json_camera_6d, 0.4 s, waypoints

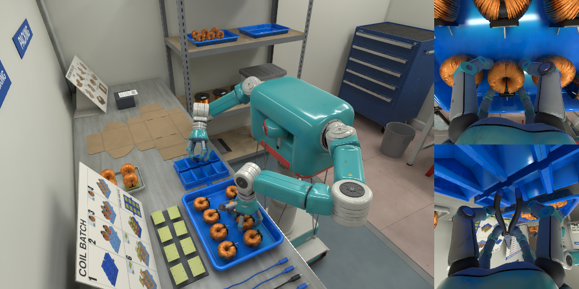R -85 60 1144, -6 98 -16, 55 -10 -83, 41, tips 0 -32 122, 38 0 122, 0 22 121, -19 0 121. L 100 274 954, 2 82 58, -91 -22 34, 56, tips 0 35 123, 36 0 123, 0 -35 123, -34 0 123. Base. Camera 1604, -2 -81 -58
{"right": {"position": [-0.085, 0.060, 1.144], "rotation": [0.831, 0.139, 0.539, 0.554, -0.103, -0.826], "gripper": 0.041, "thumb": [0.000, -0.032, 0.122], "index": [0.038, 0.000, 0.122], "middle": [0.000, 0.022, 0.121], "ring": [-0.019, 0.000, 0.121]}, "left": {"position": [0.100, 0.274, 0.954], "rotation": [-0.404, 0.535, -0.742, -0.915, -0.217, 0.341], "gripper": 0.056, "thumb": [0.000, 0.035, 0.123], "index": [0.036, 0.000, 0.123], "middle": [0.000, -0.035, 0.123], "ring": [-0.034, 0.000, 0.123]}, "base": [0.000, 0.000, 0.000]}

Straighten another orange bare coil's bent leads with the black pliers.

{"right": {"position": [-0.085, 0.061, 1.144], "rotation": [0.833, 0.139, 0.535, 0.549, -0.090, -0.831], "gripper": 0.027, "thumb": [-0.001, -0.022, 0.118], "index": [0.016, 0.014, 0.116], "middle": [-0.010, -0.009, 0.099], "ring": [0.017, 0.006, 0.088]}, "left": {"position": [0.101, 0.274, 0.954], "rotation": [-0.402, 0.535, -0.743, -0.915, -0.214, 0.341], "gripper": 0.068, "thumb": [0.000, 0.041, 0.123], "index": [0.042, 0.000, 0.123], "middle": [0.000, -0.041, 0.123], "ring": [-0.041, 0.000, 0.123]}, "base": [-0.001, 0.000, 0.000]}
